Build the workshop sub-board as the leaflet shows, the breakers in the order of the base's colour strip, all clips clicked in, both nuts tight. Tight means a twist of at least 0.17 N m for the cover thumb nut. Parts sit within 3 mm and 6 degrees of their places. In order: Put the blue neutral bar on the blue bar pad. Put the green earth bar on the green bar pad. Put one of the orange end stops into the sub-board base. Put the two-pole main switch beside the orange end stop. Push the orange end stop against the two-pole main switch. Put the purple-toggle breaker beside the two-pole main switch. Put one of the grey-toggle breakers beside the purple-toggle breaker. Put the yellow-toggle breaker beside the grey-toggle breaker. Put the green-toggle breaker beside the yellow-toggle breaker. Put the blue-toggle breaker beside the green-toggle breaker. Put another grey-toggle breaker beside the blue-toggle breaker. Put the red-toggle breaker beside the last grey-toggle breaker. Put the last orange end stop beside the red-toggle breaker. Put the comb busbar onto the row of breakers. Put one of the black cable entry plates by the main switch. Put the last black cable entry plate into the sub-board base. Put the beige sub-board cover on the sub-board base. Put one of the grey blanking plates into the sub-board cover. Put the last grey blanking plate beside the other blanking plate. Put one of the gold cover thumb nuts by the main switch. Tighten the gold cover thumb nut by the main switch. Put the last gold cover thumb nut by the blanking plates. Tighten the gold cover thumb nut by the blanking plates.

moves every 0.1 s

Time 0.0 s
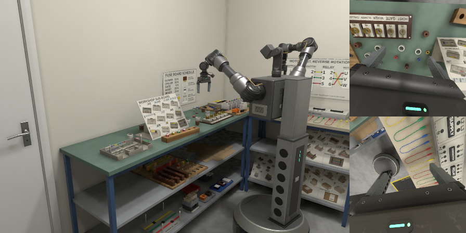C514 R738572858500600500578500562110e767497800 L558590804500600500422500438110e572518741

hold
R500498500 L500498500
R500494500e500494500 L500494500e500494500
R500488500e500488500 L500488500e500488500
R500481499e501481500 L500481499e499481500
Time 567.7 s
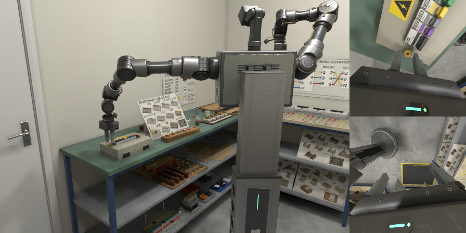C514 R663526683500600500543500590110e710454641 L402633621499600500593501463028e439522590

L501491501500444500500
L500496499500443500500
L500499500500443500500
L500500500500442500500
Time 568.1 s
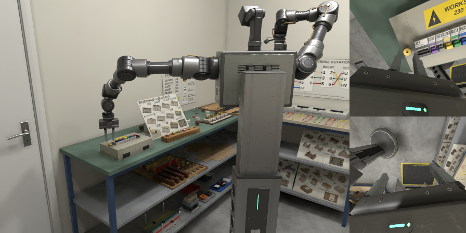C514 R663526683500600500543500590110e710454641 L402631621500600500592500539028e439523588

L500500500500443500500
L500500500500443500500
L500500500500444500500e500506498
L501500500500443500500
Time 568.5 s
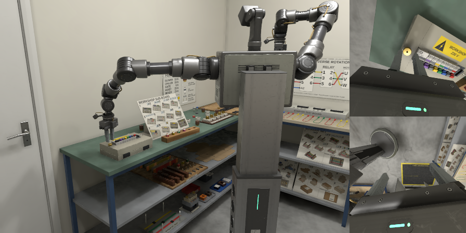C514 R663526683500600500543500590110e710454640 L402631621500600500539500592028e439524588

L501500500500443500500
L500499500500443500500
L500500500500443500500
L500500500500443500500
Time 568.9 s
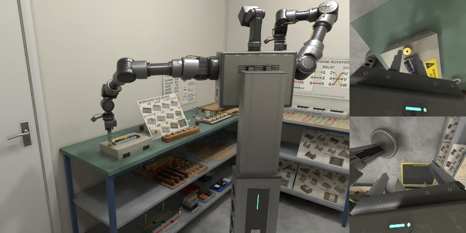C514 R663526683500600500543500590110e710455640 L402631621500600500473500596028e439525587

Re500499500 L500500500500442500500e500505497
L500501500500443500500
L500505500500443500500
L500511499500449500500
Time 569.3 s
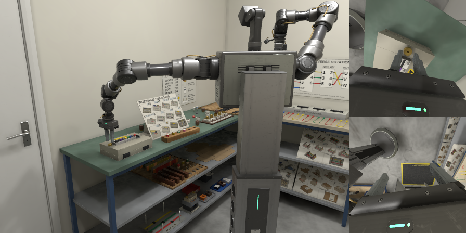C514 R663526683500600500543500590110e710454640 L402632621500600500409500541028e439527586

L500516500500457500500
L500515501500471500471
L501508501500486500500
L501502500
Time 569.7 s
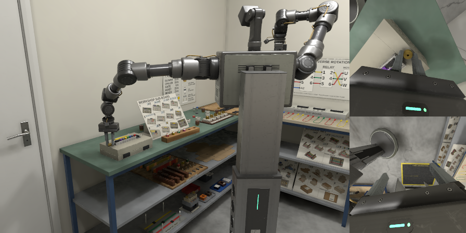C514 R663526683500600500543500590110e710454640 L402637621500600500400500508023e439528589

hold
L501501500500507500500
L501501500500518500500
L501501500500533500500
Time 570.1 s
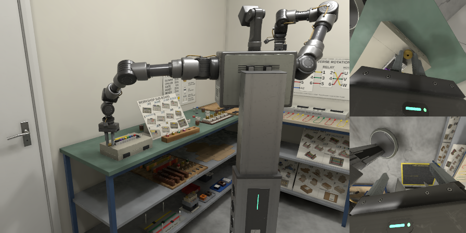C514 R663526683500600500543500590110e710454640 L402637621500600500402500522023e439528589

L501501500500546500500
L500501500500555500500
L500501500500558500500
L500501500500558500500
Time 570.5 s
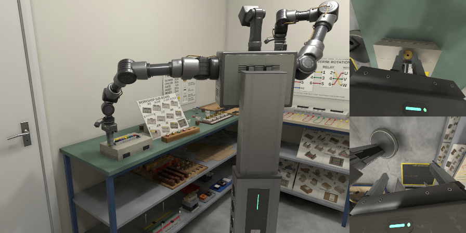C514 R664526683500600500543500590110e710454640 L402637621500600500440500580023e439527590

L499501500500558500500
L499501501500559500500
L499501501500558500500
L499501501500558500500
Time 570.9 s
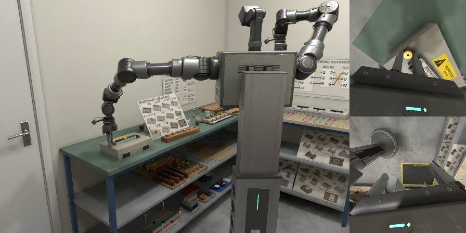C514 R664526683500600500543500590110e710454640 L402637621500600500514500599023e439526591

L499501502500558500500
L499501502500558500500
L499501502500558500500e501502501
L499501502500558500500
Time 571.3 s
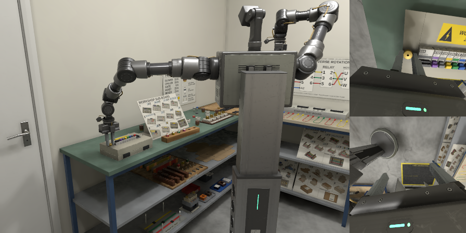C514 R663526683500600500543500590110e710454640 L402637620500600499579500561023e439525591

L499501503500558500500
L500501503500558500500
L500501503501559500500
L501501503501560500500
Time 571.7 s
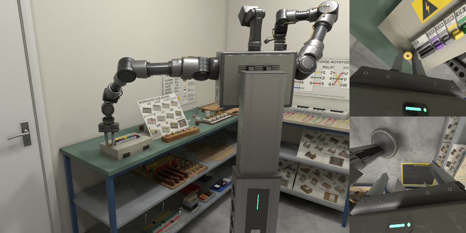C514 R663526683500600500543500590110e710454640 L402637621500600500599500490024e439525592

L501501502500560499500
L501501500500554500500
L500501500500544500500
L500501500500532500500
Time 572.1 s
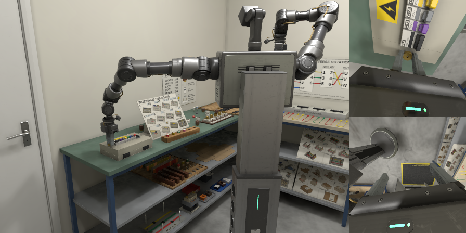C514 R664526683500600500543500590110e710454640 L402637621500600500572500431024e439524592

hold
L499500500500505500500
hold
hold
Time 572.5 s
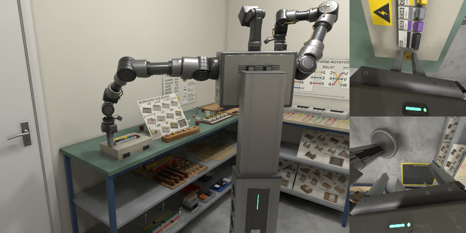C514 R663526683500600500543500590110e710454640 L402637621500600500566500425023e439524593

L499500500500500500510
L499500500500500500505
hold
hold
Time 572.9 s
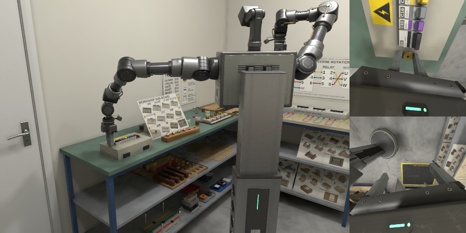C514 R663526683500600500543500590110e710454640 L402637621500600500566500425028e439524593

hold
hold
L501499500500498500500
L500496500500489500500
L500492500500477500500
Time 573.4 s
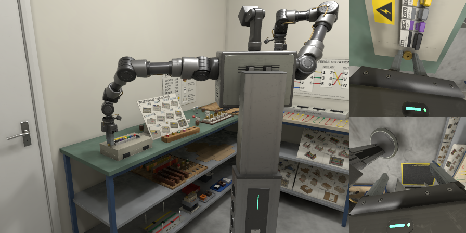C514 R663526683500600500543500590110e710454640 L402636621500600500573500432028e439524592

L500488500500462500500
L500485499500452500500
L500488500500446500500
L500493500500445500500
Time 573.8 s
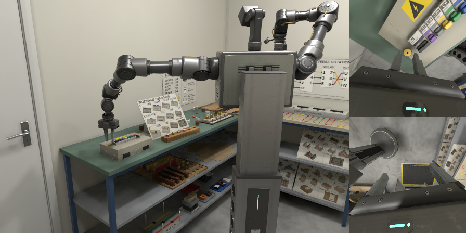C514 R663526683500600500543500590110e710454640 L402631621500600500599500489028e439522590

L500498500500445500500
L500500500500444500500
L500500500500445500500e500505497
L500500500499445500500
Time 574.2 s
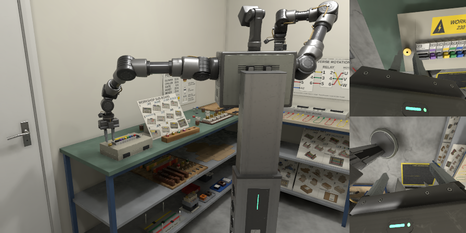C514 R663526683500600500543500590110e710454640 L402631621500600500585500553028e439522589

L500499500500445500500
L501500499500445500500
L501500500500445500500
L501500500499447500500
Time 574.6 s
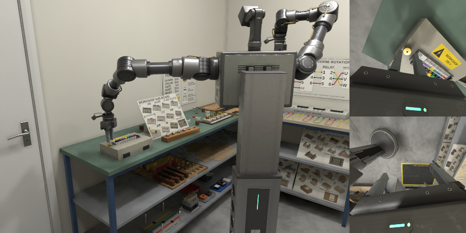C514 R663526683500600500543500590110e710454640 L402631621500600500517500599028e439523588

L500500500499454500500
L500502501500465500500
L500511500500480500500
L500520500
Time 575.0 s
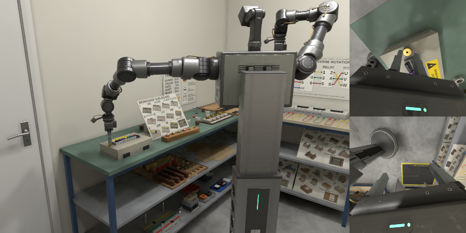C514 R663526683500600500543500590110e710454640 L402633621500600500477500597028e439524589

L500517499
L500508500500500500472
hold
hold
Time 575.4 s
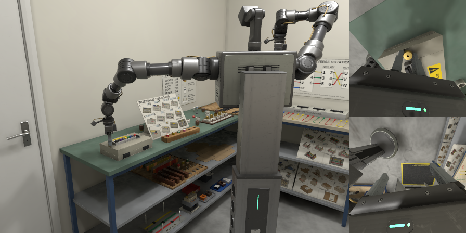C514 R663526683500600500543500590110e710454640 L402637621501600499475501597024e439526592

hold
L500499501501502501500
L500500501501512501500
L500500501500524500500
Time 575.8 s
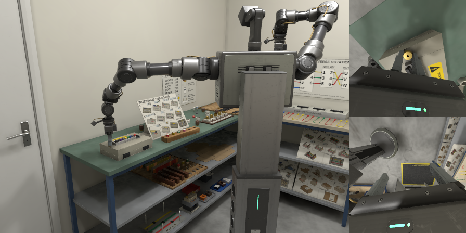C514 R663526683500600500543500590110e710454640 L402637621500600500484500599023e439526591

L500500501500539500500
L500500501500549500500e500501500
L500500502500556500500
L500500502500557500500
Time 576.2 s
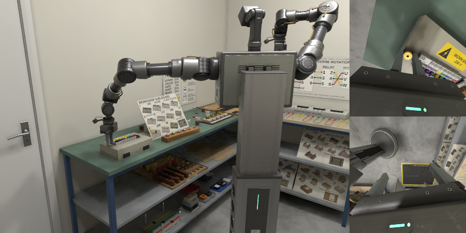C514 R663526683500600500543500590110e710454640 L402637621500600499546501589024e439526592

L501500502501557500500
L501500501501557499500
L501500501500557499500
L501500501500557500500
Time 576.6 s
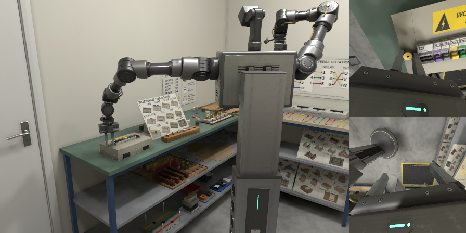C514 R663526683500600500543500590110e710454640 L402637621500600500594500533024e439525592

L501500501500557500500
L501500500500554500500
L501500500500547500500e500502499
L501500500500537500500
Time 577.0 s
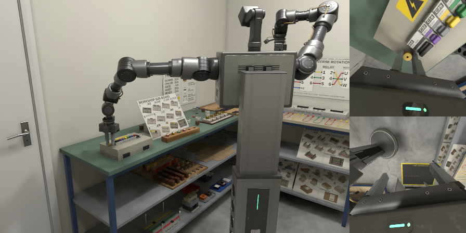C514 R663526683500600500543500590110e710455640 L402637621499600500594501467023e439524592

L500500500500522499500
hold
L500500499500503500500
hold
hold
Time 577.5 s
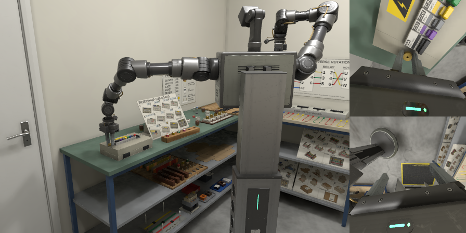C514 R663526683500600500543500590110e710455640 L402637621500600500590500456023e439525592

hold
L500500499500512500500
L500500499500522500500
L500500500500529500500
